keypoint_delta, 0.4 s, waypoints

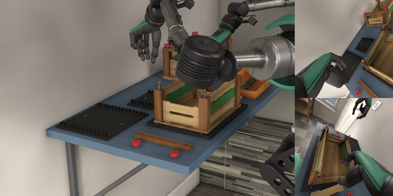R 231 514 1690, -1 100 -3, -87 -2 -50, 46, tips 15 16 125, 23 77 125, 6 77 125, -10 40 66, -21 39 59. L -6 408 1462, -2 100 0, 53 0 -85, 26, tips 15 -26 124, 24 -68 125, 6 -67 126, -9 -40 66, -21 -39 60. Base. Camera 667, -1 35 94, 100 3 0

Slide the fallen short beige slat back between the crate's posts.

R516504545482501515520498473t500500500i500500500m500500500r500500499l499501499 L500500500502500496497500504t500500500i500499501m500500500r499500499l500500500 B500500500
